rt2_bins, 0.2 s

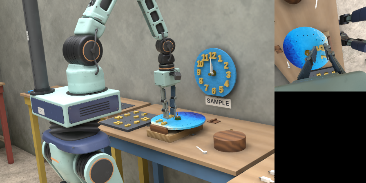R 389 -38 109, 1 1 -100, -100 -4 -1, 29. Base. Camera -623 -1126 535, 60 77 -21, 77 -63 -8

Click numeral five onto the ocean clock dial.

0 128 117 119 128 128 128 255 128 128 128
